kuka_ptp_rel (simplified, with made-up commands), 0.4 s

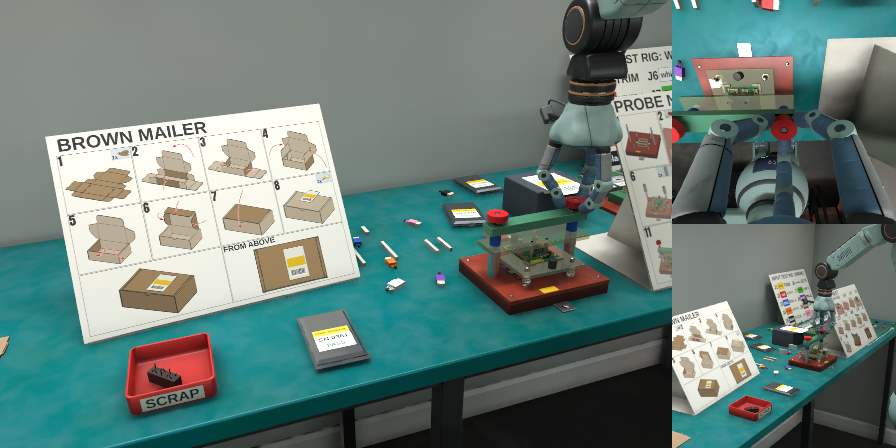R joints 9 3 114 2 51 110, 380 -62 127, 0 0 -100, -51 -86 0, 23, tips 0 -19 147, 17 10 147, -17 10 147. Torso joints 163. Base. Camera -232 486 424, 89 -24 -39, -28 -96 -5

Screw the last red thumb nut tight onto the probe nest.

PTP_REL {A1 0.02, A2 0.04, A3 -0.01, A4 0.02, A5 -0.02, A6 -9.72}
GRIP(33.7)
SET_thumb({thumb_x 0.0, thumb_y -11.0, thumb_z 3.0})
SET_index({index_x 13.1, index_y 8.0, index_z 4.4})
SET_middle({middle_x -12.2, middle_y 8.1, middle_z 4.3})
